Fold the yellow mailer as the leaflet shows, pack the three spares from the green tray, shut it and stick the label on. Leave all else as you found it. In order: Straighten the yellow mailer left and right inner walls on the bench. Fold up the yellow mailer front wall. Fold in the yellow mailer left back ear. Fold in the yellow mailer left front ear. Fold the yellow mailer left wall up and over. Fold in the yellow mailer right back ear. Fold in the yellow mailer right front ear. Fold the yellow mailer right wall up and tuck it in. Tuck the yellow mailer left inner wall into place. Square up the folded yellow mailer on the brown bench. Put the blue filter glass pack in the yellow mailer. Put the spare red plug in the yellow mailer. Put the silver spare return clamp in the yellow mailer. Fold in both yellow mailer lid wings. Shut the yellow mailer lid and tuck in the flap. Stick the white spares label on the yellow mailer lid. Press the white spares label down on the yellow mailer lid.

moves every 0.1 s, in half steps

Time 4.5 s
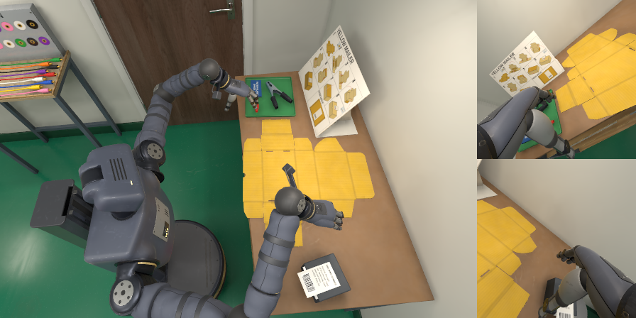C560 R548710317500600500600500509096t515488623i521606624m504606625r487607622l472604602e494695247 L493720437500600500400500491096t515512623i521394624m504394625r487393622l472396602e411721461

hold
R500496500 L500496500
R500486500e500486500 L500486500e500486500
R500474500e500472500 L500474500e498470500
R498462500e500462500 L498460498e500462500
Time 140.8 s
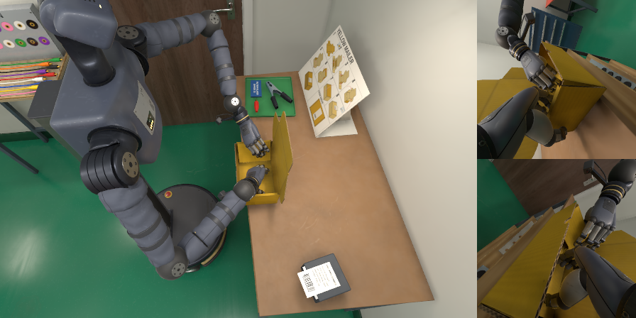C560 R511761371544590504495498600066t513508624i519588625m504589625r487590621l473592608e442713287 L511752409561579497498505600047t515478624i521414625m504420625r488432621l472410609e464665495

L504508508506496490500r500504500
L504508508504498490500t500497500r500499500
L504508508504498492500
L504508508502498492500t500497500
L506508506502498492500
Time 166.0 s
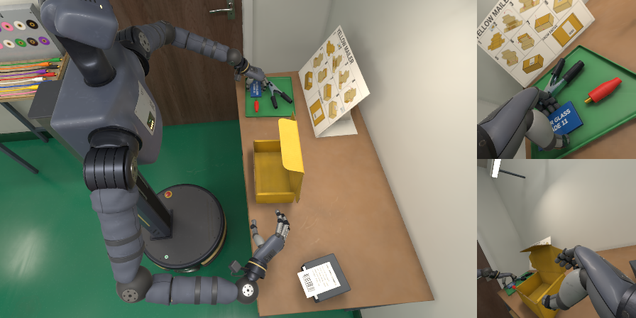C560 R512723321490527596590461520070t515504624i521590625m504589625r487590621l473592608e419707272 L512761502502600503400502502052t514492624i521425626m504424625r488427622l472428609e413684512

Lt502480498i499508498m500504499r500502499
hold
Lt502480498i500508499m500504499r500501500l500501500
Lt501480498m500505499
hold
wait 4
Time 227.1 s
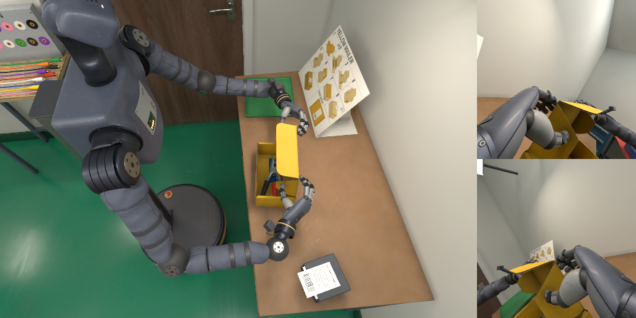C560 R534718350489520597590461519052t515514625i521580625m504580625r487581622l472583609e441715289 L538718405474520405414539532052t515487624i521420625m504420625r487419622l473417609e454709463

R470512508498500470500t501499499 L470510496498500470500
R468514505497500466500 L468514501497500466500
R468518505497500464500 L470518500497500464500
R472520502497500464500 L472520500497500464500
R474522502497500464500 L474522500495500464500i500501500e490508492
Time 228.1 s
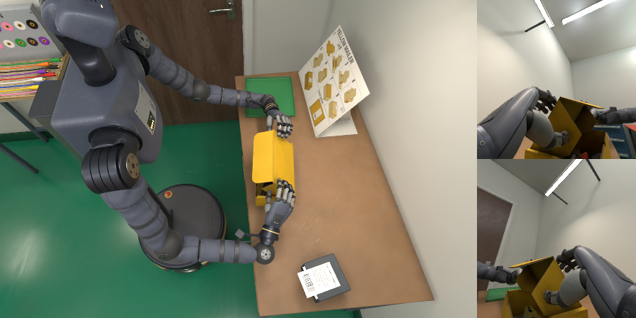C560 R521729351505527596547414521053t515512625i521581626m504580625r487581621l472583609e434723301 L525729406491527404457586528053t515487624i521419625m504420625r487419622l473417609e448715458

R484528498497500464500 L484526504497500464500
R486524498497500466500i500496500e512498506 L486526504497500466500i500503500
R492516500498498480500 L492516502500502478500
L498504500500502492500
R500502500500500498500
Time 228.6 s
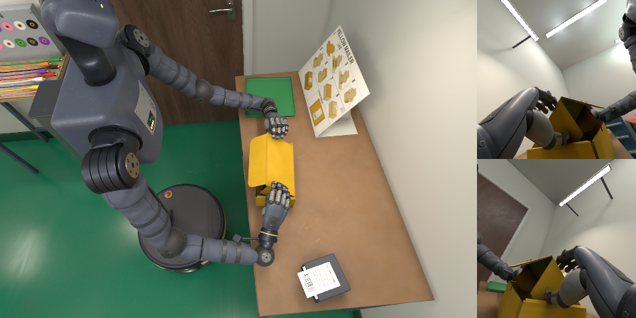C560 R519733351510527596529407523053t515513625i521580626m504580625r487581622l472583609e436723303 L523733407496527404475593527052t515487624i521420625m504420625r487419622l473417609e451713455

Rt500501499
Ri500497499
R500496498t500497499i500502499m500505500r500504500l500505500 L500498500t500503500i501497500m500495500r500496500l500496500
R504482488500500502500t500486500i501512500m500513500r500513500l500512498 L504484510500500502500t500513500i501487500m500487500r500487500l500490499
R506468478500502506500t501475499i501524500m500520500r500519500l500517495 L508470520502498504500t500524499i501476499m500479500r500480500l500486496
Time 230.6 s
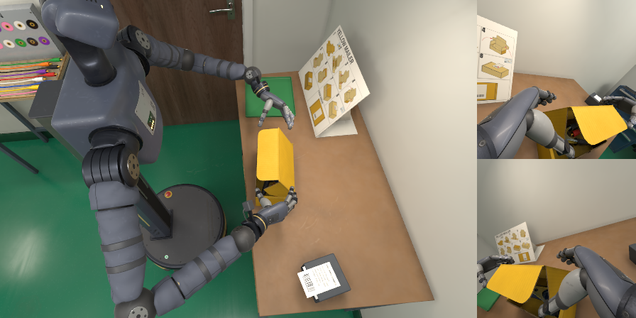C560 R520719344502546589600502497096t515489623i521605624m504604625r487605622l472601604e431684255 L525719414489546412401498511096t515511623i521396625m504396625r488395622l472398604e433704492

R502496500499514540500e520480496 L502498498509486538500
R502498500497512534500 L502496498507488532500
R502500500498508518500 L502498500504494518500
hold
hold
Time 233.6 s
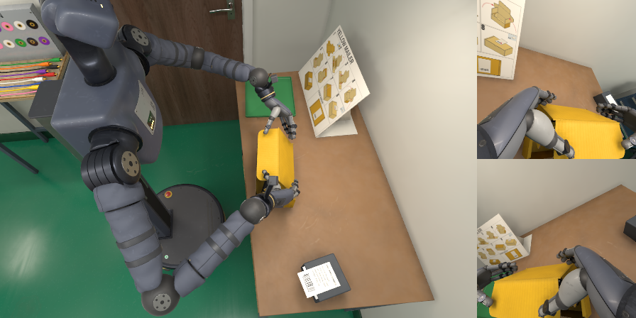C560 R525717355499547588591537482096t515489623i521605624m504604625r487605622l472601604e442692264 L529717402486547413407463495096t515511623i521396625m504396625r488395622l472398604e446699488

R494510504500494490500t500512501i500488501m500492500r500492500l500493503 L494510498498506490500t500489501i500508501m500508500r500507500l500507504
R488520506500490480500t500516501i500484501m500488500r500488500l500490505 L488518496498510480500t500485501i500512501m500512500r500511500l500510505
R486522506500488474500t500514501i500486501m500488500r500489500l500490504 L486522494496512474500t500489501i500512500m500512500r500511500l500510504
R488520508502486472500t499499500i500495500m500490500r500502500 L486520494496514472500t499504500i500509499m500505500r499498500
R488518510502484470500i500498500m500495500 L488518494496516470500t500486501i500503501r499501500l500498499
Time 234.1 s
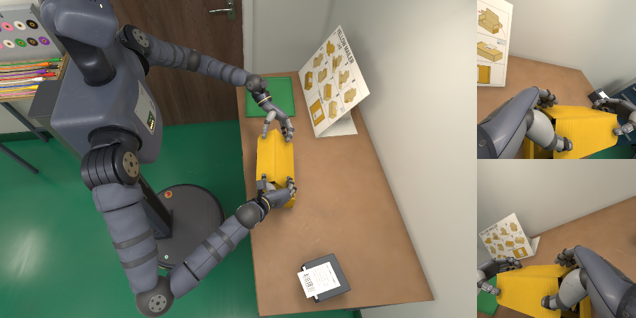C560 R522722357499547588598517492074t516500625i521588626m504590625r487597622l473590609e439693263 L526722401487547413402483506078t515503625i521412625m504408625r488402622l472410609e442702488

R490516510501482468500t500510500i500497500m500499500r500499500l500498500 L490516492495518468500t501465498i500510502m500505500r500503500
R490516512502482470500t501530498i499489500m500497500r500498500l500499500 L492516492494518470500t503447490i499520500m500512499l501500500
R492516514502482472500t503544493i499481499m500492499r500495501l501500500 L492518488494516472500t502458489r500506501
R494516516504484478500t500495500i500503500m500499500r500491500l500502500e524480496 L492518484494514478500t502466485i500524493m500523497l502508501
R498516518504488484500l502502500e506514510 L492516482494516484500t500483493i500521494m500523497r500504500l503514501
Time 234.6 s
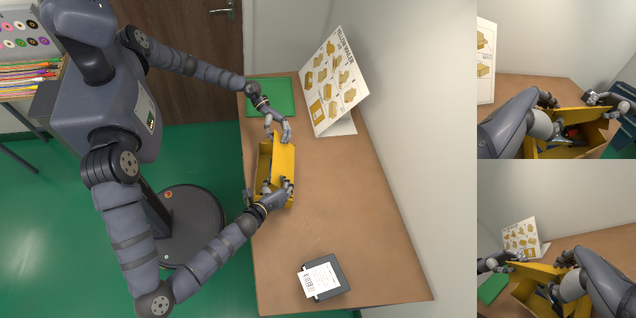C560 R520726358499547588599491506045t517523624i521580626m504585625r487591622l472591608e441687260 L524725400489548413402510518020t517458619i521429625m505418625r488407622l470413609e437706486

R498512514502490484500t498473502i501513500l501499501e478548524 L494516486494514486500t499497499i500514496m499519498r500502500l503519500
R496510508500488480500t498485499i500504499m500501500 L492518490496514484500t498508503i500502500m499512498
R494514504502488478500t499491499i500501500 L488522490496516482500t497512504i500494502m499507499l504511500
R496514502502488480500 L488522490496516486500t497508502i500492502m500505499l505509500
R498512500500492484500t500499500 L492518490496514490500t498503500i500495500m500503499r500499499
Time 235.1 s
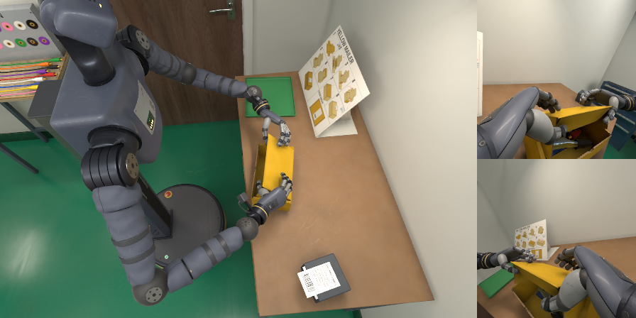C560 R519729359499547588595474515073t515499624i521588626m504587625r488588622l473590609e432703270 L523729399489548413408527527033t517476625i521429625m505427625r488408622l470423609e434712480

R498510500500494488500t499502500 L494516492496510492500t498500500i500498500m500502500l504507500
R498510502500494488500t499504500 L492516490496510492500i500499500l503506500
R496512502500492486500t499505500 L488516490496512490500t497498500r500501500
R494514502500490484500t499505500 L488518490496512488500i500499500l502505500
R494514504500490484500t499504501 L488520490496512488500
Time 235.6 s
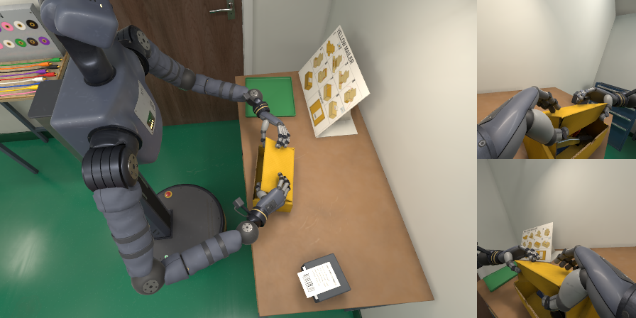C560 R518732360499547588591464521069t515503624i521588626m504587625r488588622l473590609e427710277 L522731399489548413413538532038t517480625i521428625m504426626r488408621l471425609e433715475

R496516504500490482500t499504501 L488522488496514488500t497497499
R496518504500490482500t499504501 L488522488496516486500i500499500m500502499
R498516506500490482500t499505501 L488522486498516486500
R500510506t499505500 L490516486498512492500
R502506506500496496500 Ll503505500
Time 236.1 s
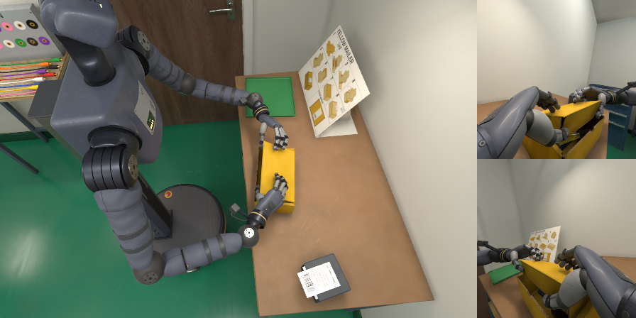C560 R516735360499547588583451527067t514505625i521588626m504587625r488588622l473590609e425716284 L520734399490548413422551537041t518482625i521426625m504425626r488408621l470425609e432718470

R504502504500498498500t500504500
R504500504
Rt500499501i500503500m500503500r500503500l500503499 Lt498497499l503504500
R502500500500500502500 L496506488498506508500t499499500m500501500l501502500
R500498498500502504500t500499500 L496506488500504510500t500501500i500499500m500499500r500499500l500499500
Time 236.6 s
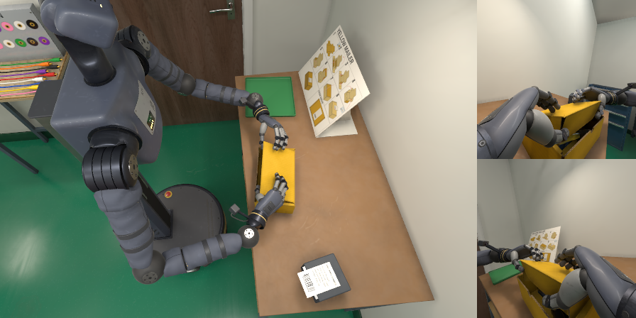C560 R516735360499547589583451526071t514504625i521590626m504590625r487591622l472592608e424716284 L520735399489547413421550537042t518483625i521426625m505425626r488408621l470424609e432718470

R500498496498504504500t501500500 L496506488500502510500t500502500i500498500m500498500r500498500l500498500
R498498496498504504500t501500500 L496506488500502510500t500503500i500496500m500497500r500496500l500497500
R498498494498504504500 L496504490502502510500t499503500i500495500m500496500r500495500l499498500
R498498494t501500500 L498504492502500510500t498510499i500489500m500489499r500489500l499488500e506494510
R498498494498504502500 L500502494500500508500t496518499i500483500m499481499r500492500l500482497
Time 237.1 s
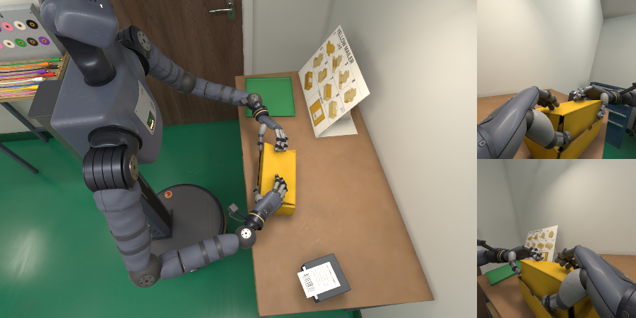C560 R515735358501547588585453524072t515504625i521590626m504590625r487591622l472593608e422715282 L519735397488548413418544536060t518491625i521417625m505415625r488398622l469413609e432717472

R498498492500504504500 L500500494500500508500t496519498m499480498r500493500l502484495
R496500492500504504500t499500500 L500498496502498508500t498509500r500496500l504491495
R496500492500504504500r500499500 L500498498502498506500t499500500m500499500r500499500l503498499
R496498492498504504500 L500498498502498506500t500496501m500505501r500503500l500501500
R496498492498504504500r500498500 L500498498502498506500r500506500l499501501
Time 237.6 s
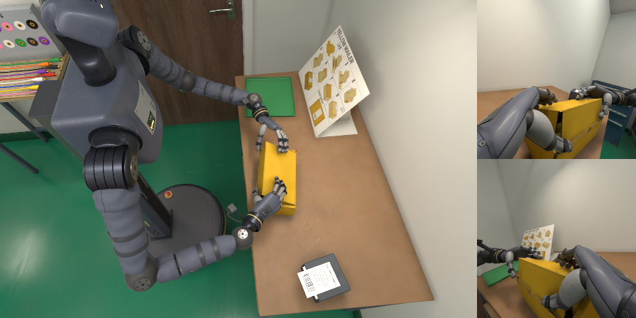C560 R514734356503548588588457521072t515504625i521590626m504590625r488592622l472593608e420713279 L519735396486548414415539535082t515502624i521406625m504404625r488396622l473403606e433716473

R494500494500504504500 L500498498502496506500r500506500
R496500494500504502500r500497500 L500498498500496506500r500506500l499500500
R496500496l500499500 L500500498500498504500m500501500r500506500l500503501
R498500496500502502500r499496500
R500500498 L500500500r500504500l499501500
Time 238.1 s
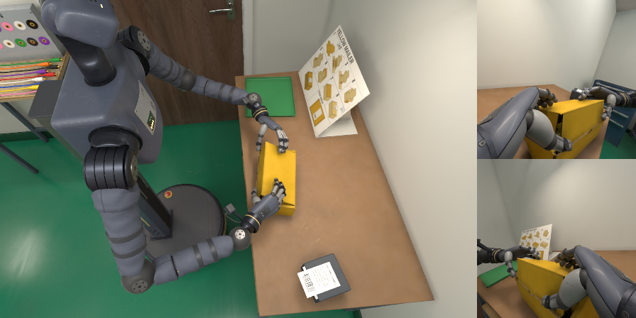C560 R514734355505548587589458519072t515504625i521590626m504590625r488592621l473592608e419712278 L520734396487548414413536533081t515501625i521406625m504405625r488403621l473404606e433716474

Rl500498501 Lr500504500l499500500
R498502500500500500500l499499501 L498502500l499499500
R492508500498496492500l500498501 L492506494502506494500r499504500l500502501
R484514500494492484500l499499500 L486512488502510486500l500499500
R482518502494490482500r500497501 L484516486502512480500l501501500
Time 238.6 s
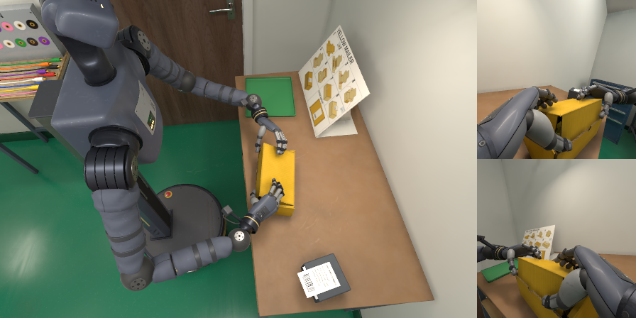C560 R512736355505551586584452523072t515504625i521590626m504590625r487591621l473590609e417713280 L518736395486550415417542538080t515501625i521406625m504406625r487405621l472403606e432717473

R484520504494490480500l499501500 L484518486502514480500r500503501
R488520504496488480500 L488518488500514480500
R490526504496486480500t498497500l499503499 L492524490498514480500r500503501
R496526504498486478500t496497500l500502499e508514522 L496524490498514480500
R498522504498486478500 L496522492498514480500
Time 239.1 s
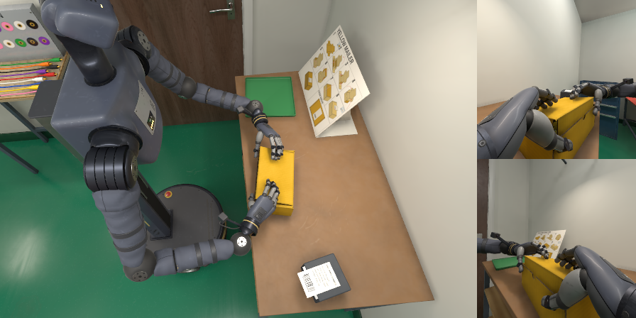C560 R509741356506552585570437534073t515503625i521590626m504590625r487590622l472591609e417717286 L515741392486552416433557547081t516502625i521406625m504406625r487406622l473405606e433719467

R496524504498488480500t499499500i500501500r500499500l501500500 L496524492498512480500t499499499
R496526502498488480500t500505500i500498500m500498500l500498500 L496526492498512480500r500502500
R498528502498486480500t500510500i500496500m500497500l499499500 L498528492498514480500
R502528502500486482500t499508500i500497500m500498500r500499500l499498500 L498526492498514482500t498499500r500502501
R504520500500492490500t499508500i500496500m500497500 L500518496498508488500r500502501
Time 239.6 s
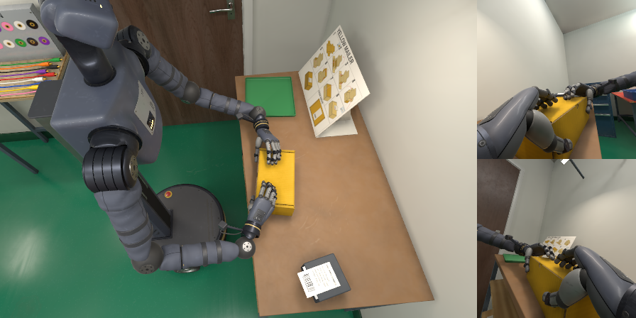C560 R508748356506552585554426542063t516510625i521587626m504588625r487591622l472589609e420720292 L513748390486553416450569552080t516501624i521406625m504406625r487405622l473405606e437720460

R502506500t499507500i500495500m500495500l500498501 L500506498500504496500
R496490496t499504500 L498492506
R492480490m500496500 L496480512r500502500
R496484492t499494500i500504500m500505500l500504499 L496484510
R498494498t499490500i500507500m500506500l500504499 Lt501500500r500499499
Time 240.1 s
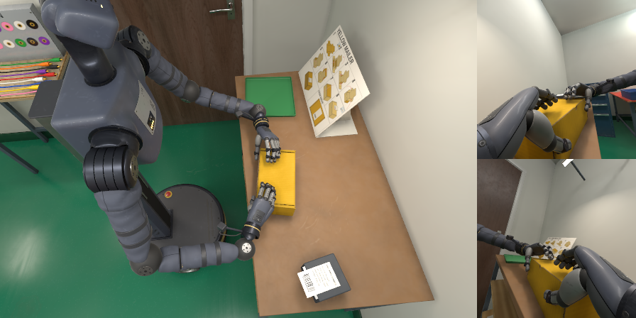C560 R507745355506553585553427542059t515511625i521585626m504586625r487590622l472590609e419720290 L513745392486553416451569553079t514500624i521406625m504406625r487407622l473405606e437719461

Rt500490500m500507500r500501500l500504499 Lr500498499
hold
R500496496t500502500i500498500m500496500r500497500l500497501 L500496504r500499500
R496474472t500510500i500489500m500488500r500489500l500489501 L502472528
R489448440m500488500r500489500l500488500 L503446556502500500500e495484550
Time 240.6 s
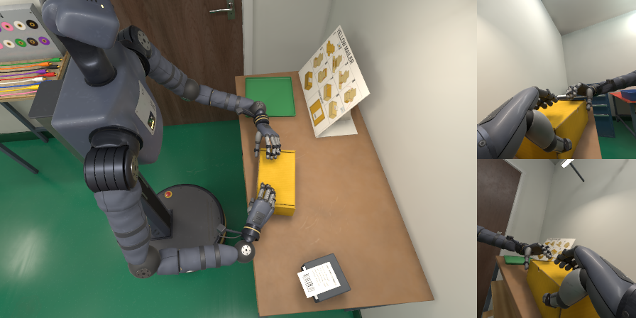C560 R507743353506553585553427542063t515508625i521586626m504585625r487587622l473587610e419719289 L513743394485553416451569553079t515500624i521406625m504406625r487405621l473405606e436719463

R489444418496506498500t500509500i500490500m500488500r500489500l500491499 L507440562508504496500e505474560
R495456408492514496500t500509500i500488500m500489500r500488500l500491499 L513446550518510494500
R502476396488524494500t500509500i500494500m500495500r500494500l500495500e455468459 L523458532532518489500
R510492386484534492500t500504500i500494500m500496500r500494500l500495500e449472469 L530468514544524485500
R516502380482540490500t500505500e450478483 L532474503552528483500
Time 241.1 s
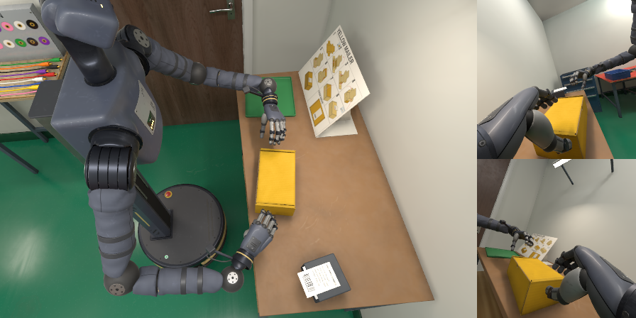C560 R508734323526561575558428538035t515521625i521571626m504571625r487571622l473573609e408710276 L518730406481575437466555576079t515500624i521406625m504406625r487405621l473405606e445709476

R516508376480542488500t500505499i500495499m500497500e454484493 L532478499554528483500
R514508376478542490500t500503500i500499500m500499500 L532480499554528483500
R514510378478542490500t500501500 L532480499554528483500
R518510378480542490500 L532480497556528481500
R518510380480542490500e484504510 L532482497556530481500
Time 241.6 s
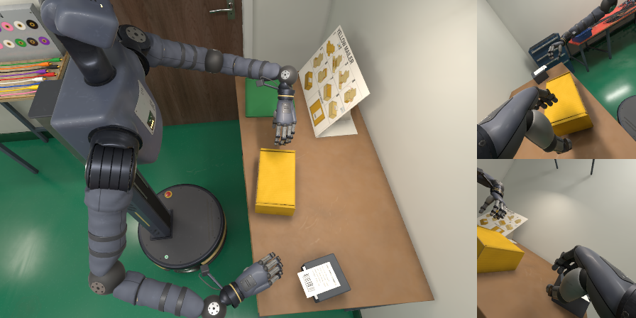C560 R513736288556569546564429528030t515524625i521569626m504569625r487570622l473572609e398708277 L527726408485598488496512599079t515500624i521406625m504406625r487405621l473405606e466691474

R522512392480540490500e496506508 L530482498554530483500
R529514410482534492500 L528484498552528483500
R541520439488524494500 L518490500534518487500
R554526471492516496500
R564530501
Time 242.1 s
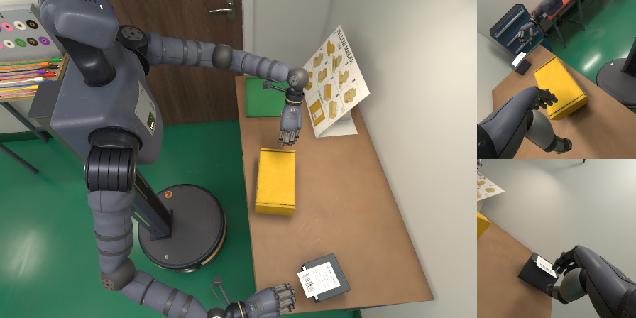C560 R525742269569569523566428521030t515524625i521569626m504569625r487570622l473572609e404712280 L532723409496598520512481597079t515500624i521406625m504406625r487405621l473405606e477680466

R566530519498504500500 L500500502
R544520515 L500500500500500500500
R516508506
hold
hold
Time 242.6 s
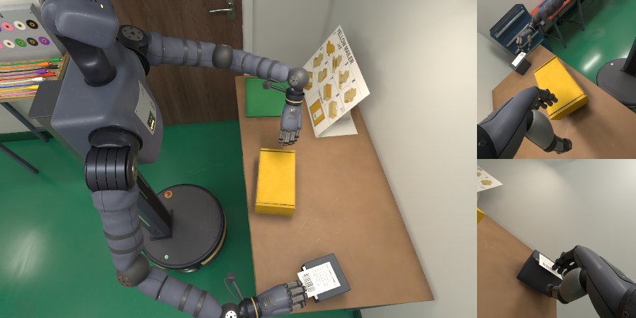C560 R532746272569569522566428520030t515524625i521569626m504569625r487570622l473572609e413715282 L532723409496598520512481597079t515500624i521406625m504406625r487405621l473405606e477680466

hold
hold
R516498508500502500500
R530498516
R534498515500502500500e524500500
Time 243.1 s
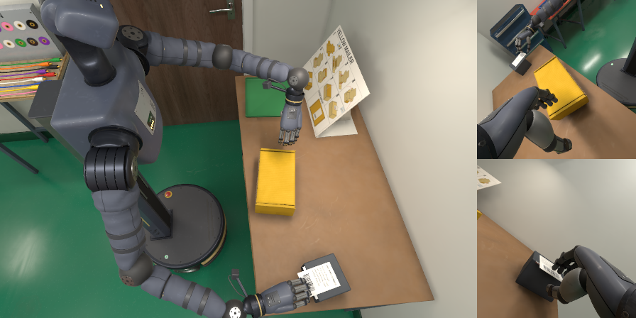C560 R535745273569569521567428520030t515524625i521569626m504569625r487570622l473572609e415715283 L532723409496598520512481597079t515500624i521406625m504406625r487405621l473405606e477680466

R532498511e524498498
R518500506e516500498
R506500502
hold
hold
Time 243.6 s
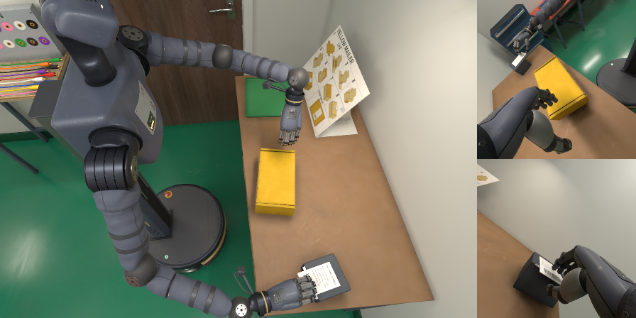C560 R540745275569569520567428519030t515524625i521569626m504569625r487570622l473572609e418715282 L532723409496598520512481597079t515500624i521406625m504406625r487405621l473405606e477680466

Rt500506500i500494500m500495500r500495500l500496500
Ri500493500r500494500l500495500
Rt500506500i500493500m500495500r500494500l500495500
Rt500506500i500493500m500495500r500494500l500495500
Rt500506500i500493500m500495500r500494500l500496500
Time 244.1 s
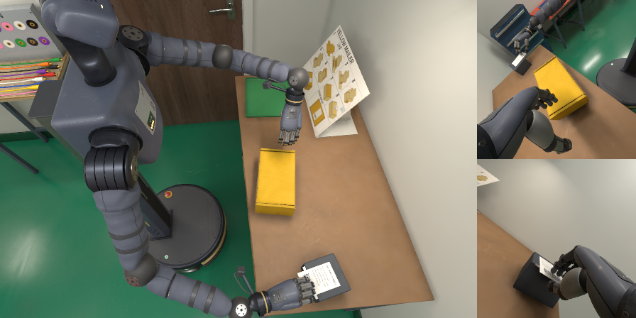C560 R540745275569569520567428519014t515532625i521560626m504562626r487562622l473565609e418715282 L533723409496598520512481597079t515500624i521406625m504406625r487405621l473405606e477680466

Rt500506500i500493500m500495500r500494499l500496500
Rt500506499i500492499m500494499r500494499l500496500
Rt500506499m500494499r500494500l500496500
R500500500t500507499i500498499m500495500l500496500
Rt500503499i500496499m500501500r500494500l500494500
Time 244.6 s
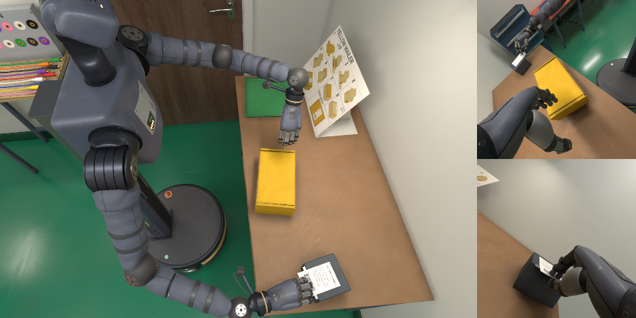C560 R540745275569569520567428519004t515536625i521555626m504556626r487553622l473559609e418715282 L532723409496598520512481597079t515500624i521406625m504406625r487405621l473405606e477680466

Rt500509497i499493498m500499499l500491500
hold
Rt501511497i499493498l500495500
Rm500499500
Rt501511497m500499500
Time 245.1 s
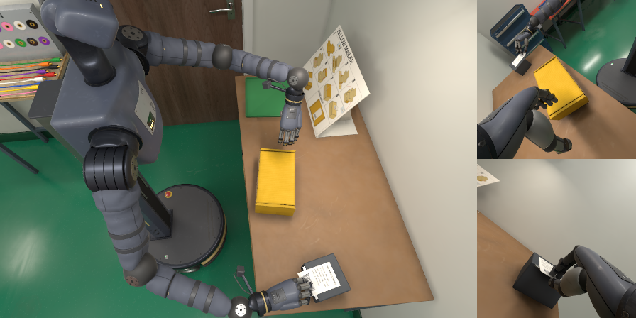C560 R540745275569569520566428520002t515537625i521553626m504555625r487552622l473551609e418715283 L532723409496598520512481597079t515500624i521406625m504406625r487405621l473405606e477680466

Rt501511496i500493497r501497499
Rt501512496i499492497m500498499
Rt501513495r501496498
Rt501514495i499491497
Rt501515495i500490496
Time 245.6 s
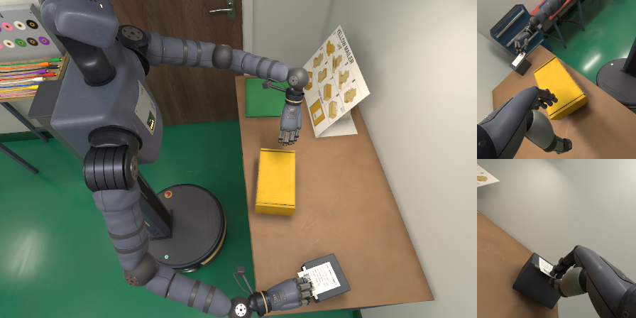C560 R540745275570569520566428520001t515538624i521553626m504555625r487551622l473550609e418715283 L532723409496598520512481597079t515500624i521406625m504406625r487405621l473405606e477680466

hold
Rt502517494i499489496m500497499
hold
hold
R512494504
R522480506
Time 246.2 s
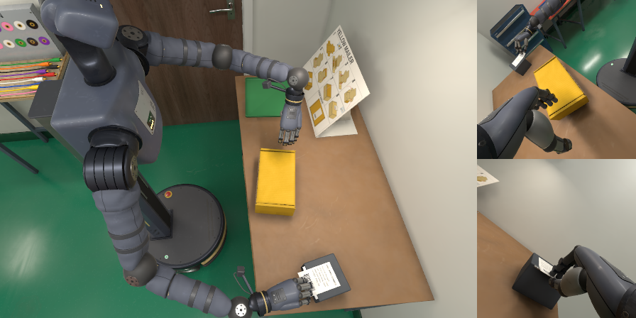C560 R540744275569569520566428519000t515539624i521552626m504554624r487551622l473550609e418715282 L532723409496598520512481597079t515500624i521406625m504406625r487405621l473405606e477680466

R528470508
R528468508
R524466506
R518460504t501512496i499490496m500498499r501496498
R514458504m500496498r500499500
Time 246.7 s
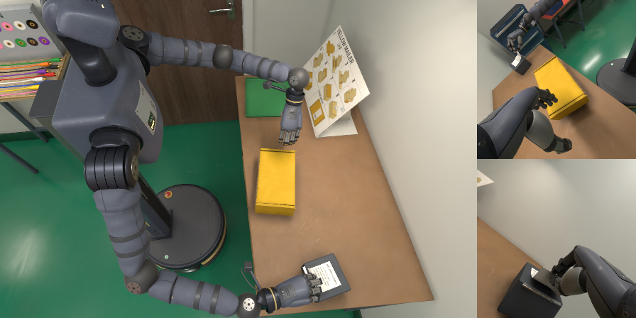C560 R546735277569570520567428519000t515543623i521552626m504554625r488548620l473550609e421711277 L533723409495598520512481597079t515500624i521406625m504406625r487405621l473405606e477680466

R514460506e506476474
R514460506e506474470
R512456504e504472470
R504450504e497466466
R496442506500502498500e489458460
